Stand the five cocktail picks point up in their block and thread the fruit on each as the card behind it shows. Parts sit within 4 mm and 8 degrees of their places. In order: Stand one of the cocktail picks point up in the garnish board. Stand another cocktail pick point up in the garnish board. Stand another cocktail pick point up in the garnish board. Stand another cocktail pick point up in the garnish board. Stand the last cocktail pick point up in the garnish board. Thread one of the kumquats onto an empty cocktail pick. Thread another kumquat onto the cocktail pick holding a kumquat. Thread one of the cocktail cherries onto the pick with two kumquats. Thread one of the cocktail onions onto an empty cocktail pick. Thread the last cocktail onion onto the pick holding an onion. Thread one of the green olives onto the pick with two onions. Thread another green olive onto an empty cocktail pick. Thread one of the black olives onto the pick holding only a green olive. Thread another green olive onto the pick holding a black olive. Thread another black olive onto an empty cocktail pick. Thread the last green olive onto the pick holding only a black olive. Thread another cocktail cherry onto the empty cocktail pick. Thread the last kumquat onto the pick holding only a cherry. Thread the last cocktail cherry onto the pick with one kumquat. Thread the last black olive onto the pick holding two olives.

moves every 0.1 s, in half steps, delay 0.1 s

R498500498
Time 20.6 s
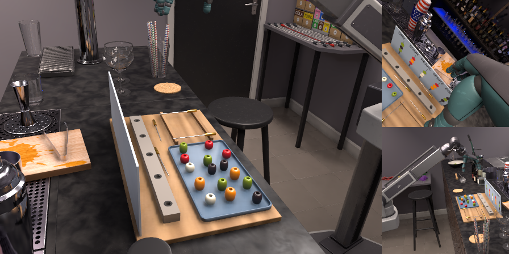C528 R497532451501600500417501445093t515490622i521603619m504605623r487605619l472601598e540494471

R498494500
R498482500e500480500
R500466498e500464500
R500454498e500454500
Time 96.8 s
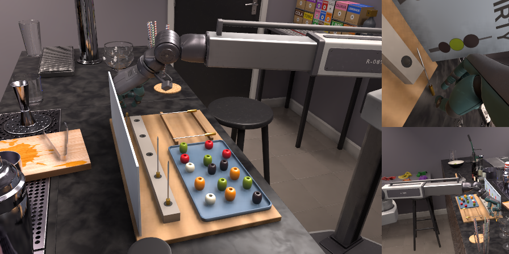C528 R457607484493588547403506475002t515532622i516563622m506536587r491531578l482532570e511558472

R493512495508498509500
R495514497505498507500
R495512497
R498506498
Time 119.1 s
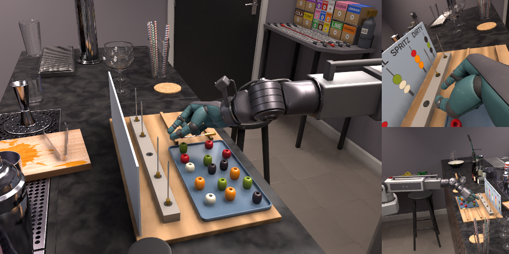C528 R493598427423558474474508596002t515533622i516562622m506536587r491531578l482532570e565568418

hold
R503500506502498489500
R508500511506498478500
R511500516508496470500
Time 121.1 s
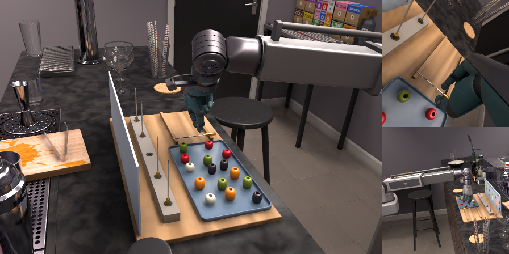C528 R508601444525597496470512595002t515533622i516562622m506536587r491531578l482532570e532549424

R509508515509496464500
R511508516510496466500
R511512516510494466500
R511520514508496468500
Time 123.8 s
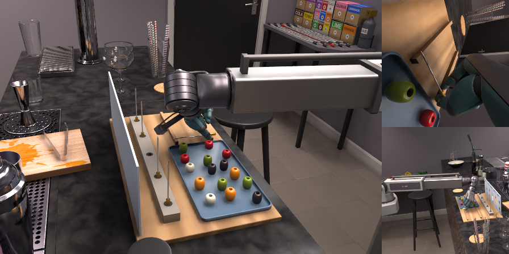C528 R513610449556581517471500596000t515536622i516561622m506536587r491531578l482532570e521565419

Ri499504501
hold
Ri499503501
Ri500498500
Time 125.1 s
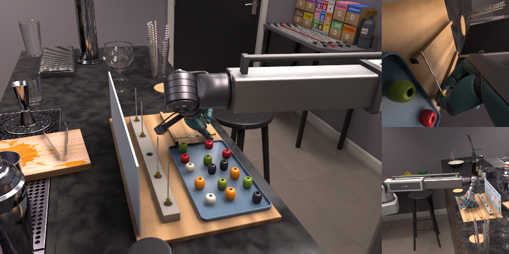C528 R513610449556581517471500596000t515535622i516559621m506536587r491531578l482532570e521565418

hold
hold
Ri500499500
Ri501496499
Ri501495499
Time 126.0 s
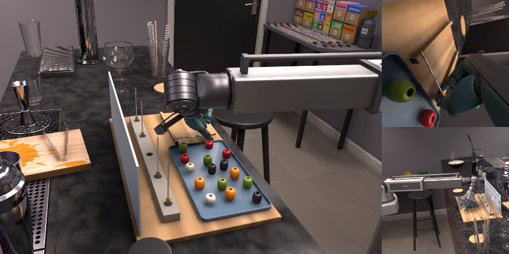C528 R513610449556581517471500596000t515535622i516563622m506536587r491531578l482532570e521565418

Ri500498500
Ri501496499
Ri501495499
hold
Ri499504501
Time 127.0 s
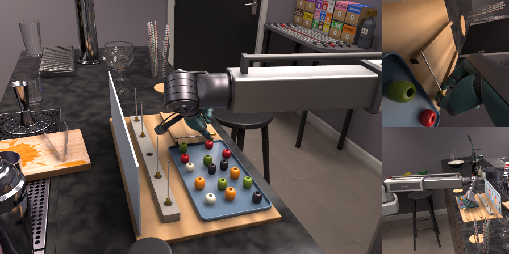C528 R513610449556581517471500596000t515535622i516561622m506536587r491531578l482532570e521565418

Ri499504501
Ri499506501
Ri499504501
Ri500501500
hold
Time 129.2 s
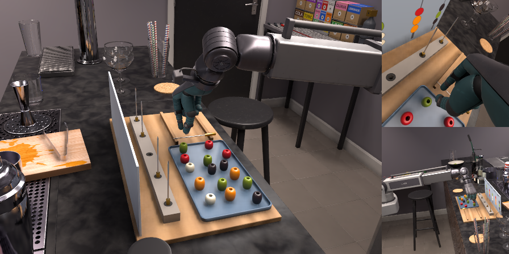C528 R498598435497599484451512586000t515535622i516561622m506536587r491531578l482532570e540547424

R475498478480492532500i500497500
R476498480480492532500i501496499
R476500480480492532500i501495499
R476500480480492532500
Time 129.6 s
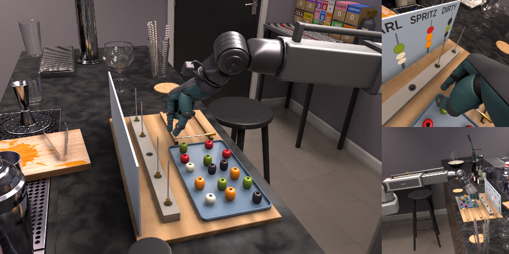C528 R491597430474591467442513581000t515535622i516559621m506536587r491531578l482532570e548551428

R475500478480492532500i499504501
R475502478480492532500i499504501
R476506480479492530500i500499500
R476508482479492530500
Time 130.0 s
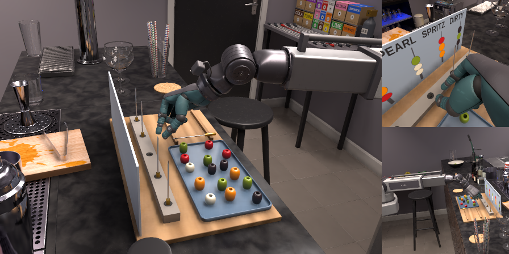C528 R485597425457577453435510575000t515535622i516561622m506536587r491531578l482532570e552558431

R477516484480492532500i501496499
R477528486481492530500i501496499
R482528491486494523500
Ri500499500
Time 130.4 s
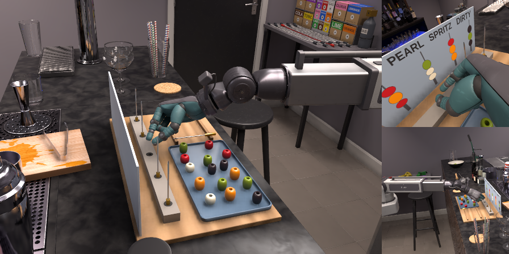C528 R481600422447562442430506571000t515535622i517556621m506536587r491531578l482532570e553567434

hold
R500502500i500499500
Rt500501500i500499500
Rt500506498i500496499m500500499r500500499
R500502500500500498500t500501500i499504501m499500500r500500499
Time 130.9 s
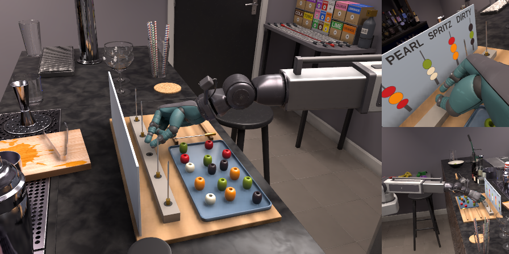C528 R480601422445559441429505570000t515535622i517554621m506536587r491531578l482532570e554570435

R507500505504500489500t500497500i499508502m499500500r500500499
R514498511510502480500t500494501i499509502m500500501r499500500
R519496517515504473500m501500500r499500500
R522496518517504470500r500499500
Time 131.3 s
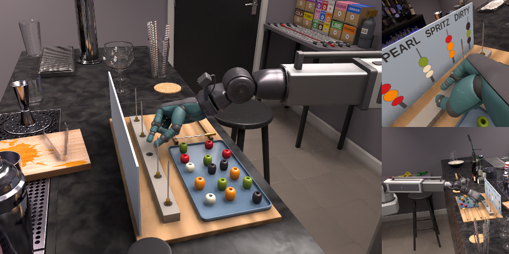C528 R483601424451567444431509571000t515534622i516561622m506536587r491531578l482532570e553567435

R522498520518504468500r501500500
R522498520518504466500
R522498520518504466500
R522498520518504466500
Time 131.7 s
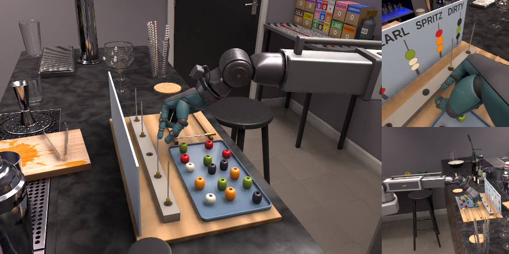C528 R489601429469584456437516576002t515532622i516562622m507536587r492531579l482532570e550556433

R522498518518504466500
R522498518516504466500
R522500518516504466500
R520500519518502466500
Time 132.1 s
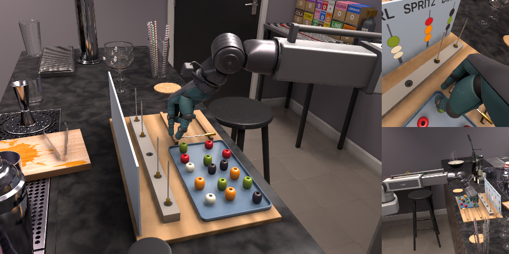C528 R494601434487593466443521579002t515532622i516562622m507536587r492531579l482532570e545551432

R520502519518502466500
R520502519518504466500
R522502518518504464500
R520502519518504464500
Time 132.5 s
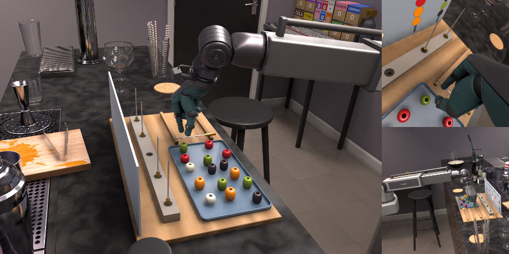C528 R501601439513597480452524584002t515532622i516562622m507536587r492531579l482532570e536547430

R520502521516504466500
R520504521516504466500
R522504518518502466500
R522506518518502466500
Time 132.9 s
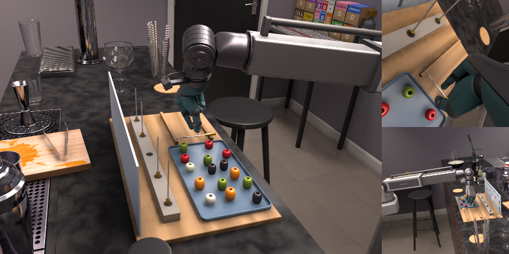C528 R506601444535593491460524588002t515532622i516562622m507536587r492531579l482532570e528548428

R520506519518504466500
R520508519516504466500
R518518517515504471500
R515526515512502475500
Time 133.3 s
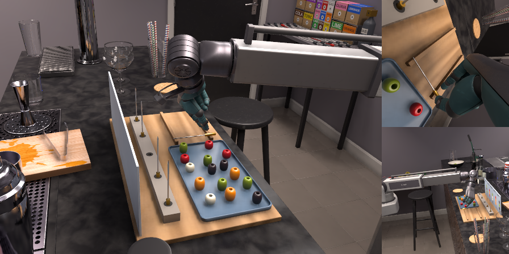C528 R512603449556583500468522592002t515532622i516562622m507536587r492531579l482532570e520554427

R510518508507500484500
hold
hold
hold
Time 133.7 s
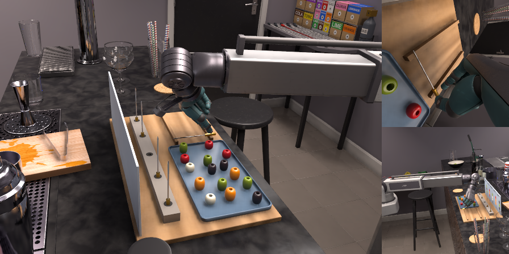C528 R513605450562579502470521593002t515532622i516562622m507536587r492531579l482532570e518557427

R500518498500502500500
R499532496502506500500
R497524496
R498508498
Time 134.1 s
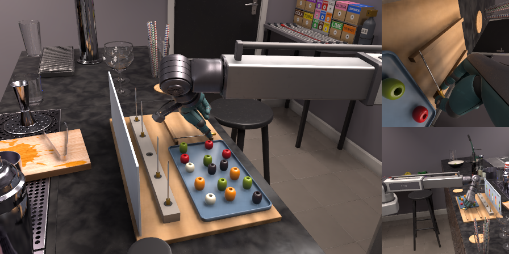C528 R513609449562579501472520594002t515532622i516562622m507536587r492531579l482532570e517561426

hold
hold
Rt500502500i500498500
Rt499506500i500495499
hold
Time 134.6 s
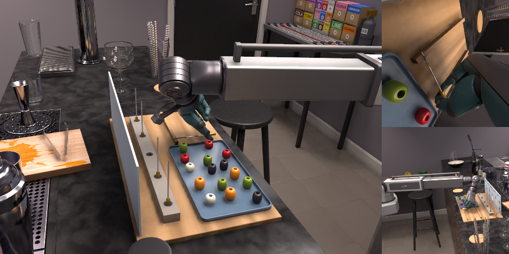C528 R513610450562579501472520594001t515533622i516562622m507536587r492531579l482532570e517561426

Rt500505500i501495499
Rt501505500i501495499
Rt501503498i501497499r500500499
Rt501508496i501494498m500499497r500499497l501499498
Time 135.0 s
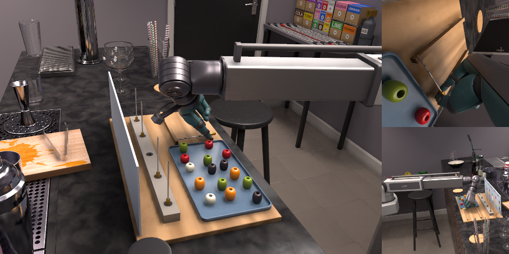C528 R513610450562579501472520594000t515537623i517557621m507536587r492531579l482532570e518561426

Rt501512494i501490497m500498496r500499496l501499496
Rm500498496r500499496l502499496
Ri502489497m500498496r500499496l502499496
Rt502511496m500498496r500499496l501500496
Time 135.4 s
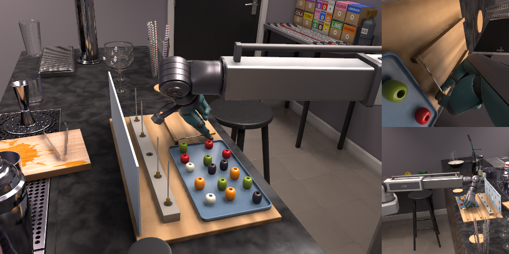C528 R513610450562579501472520594000t514538621i517555621m507535583r492530574l483531566e518561426

Rm500498496r500499496l501499496
Ri501491497m500499496r500499496l501499496
R500496498498500502500m500499496r500499496l501500496
R499478496496498509500m500499496r500499496l500500497
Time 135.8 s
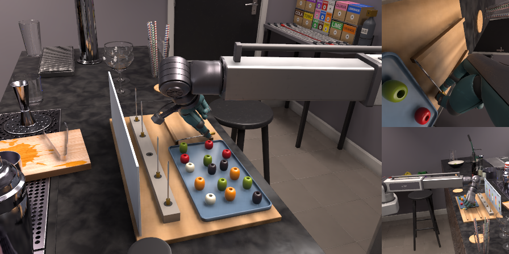C528 R513610449562579501472520594000t514538621i518555621m507533580r492529571l484530561e518561426

R498458492491498516500m500499496r500499496
R491454485488496525500t503513495m500499496r500499496l500500498
R482466479485496529500m500499496r500500496
R475478476484496532500m500499496l500501499
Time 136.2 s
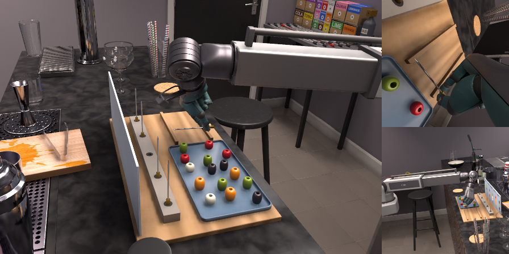C528 R511602447550587497467523592000t514538621i517555621m507532575r492528567l483530558e522553427

R473488477482496534500
R473490477482496534500t503512496m500500497r500501498
R475490476484496534500
R473492477484496534500
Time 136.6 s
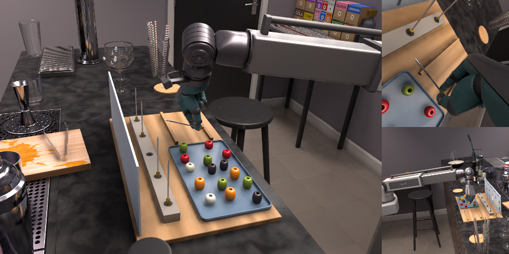C528 R504600441525596485457525587000t515538622i517555621m507532571r492529564l483531557e531546428

R475494476484494534500
R475494476482496534500
R475494476482496534500
R475494478484496534500
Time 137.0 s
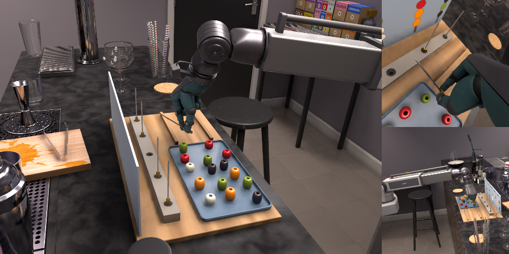C528 R498598436502596474448524582000t515538622i517555621m507532570r492529564l483531557e539546430

R475496478484496534500
R475498478482496534500
R476498480482496534500
R476500480484496534500
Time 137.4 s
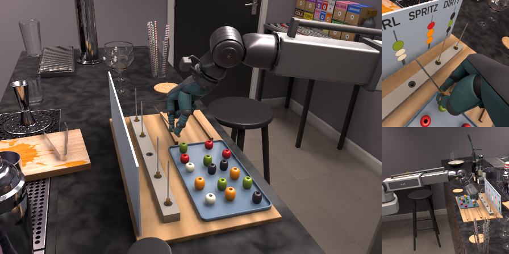C528 R492597431480590462440520578000t515538622i517555621m507532570r492529564l483531557e546549432

R476502480484496534500t504513495m500501500r499500498
R475502478482496534500
R475502478482496534500
R476506480484496534500
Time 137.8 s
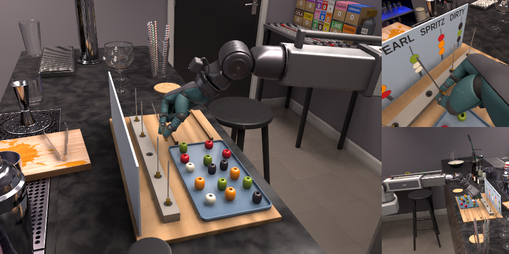C528 R486597426461578450434514574000t516538622i517555621m507533570r492529564l483531556e551556433

R476510482484496534500
R479522484484494532500
R481530487485496527500
R489522494491498518500
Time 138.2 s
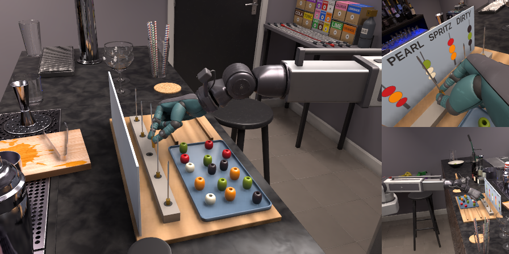C528 R481599422449563442429508570000t516538622i517555621m507533570r492529564l483531556e553565434

hold
hold
hold
R496506501495500495500
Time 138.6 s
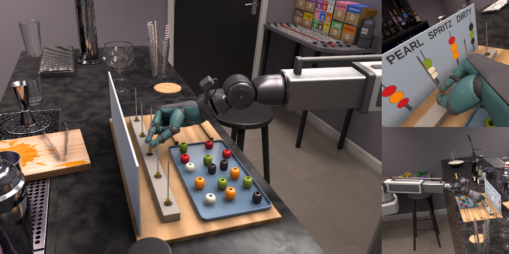C528 R480601422446558440429505570000t516538622i517555621m507533570r492529564l483531556e554570435

R492510502492500491500
R494508501
R498506500
R500506500
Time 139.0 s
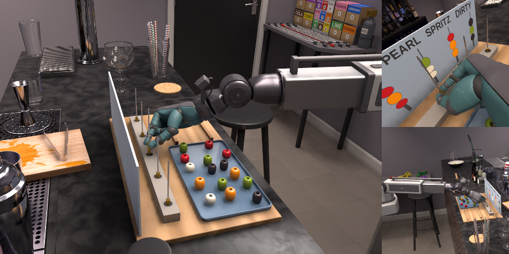C528 R480602422448558438429511570000t516538622i517555621m507533570r492529564l483531556e552571436

R500506500
R498506500
R498508498
hold
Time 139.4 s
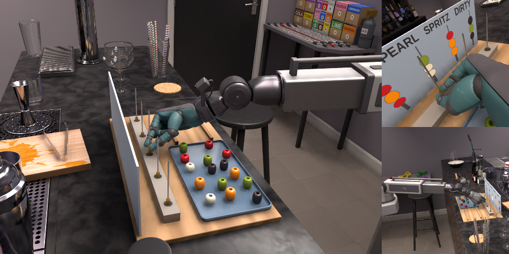C528 R480604422448558438429511570000t516538622i517555621m507533570r492529564l483531556e552572436

hold
hold
R500504500
R500508500
R500510500
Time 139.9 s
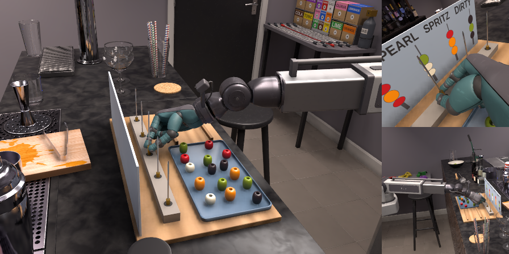C528 R480604422448558438429511570000t516538622i517555621m507533570r492529564l483531556e552572436

R498508498
hold
hold
hold
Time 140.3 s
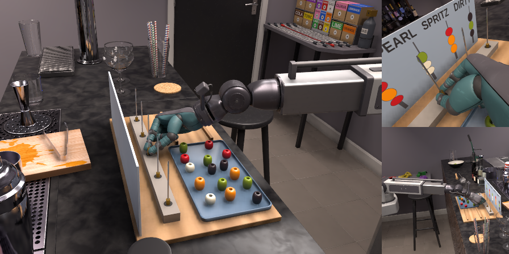C528 R480606422448558438429510570000t516538622i517555621m507533570r492529564l483531556e552574436

Rt501507498i500496499r500500499
Rt500499500i500499500r500500501l500500501
Ri500501500r499500500l499500500
Rr500500499l501500500
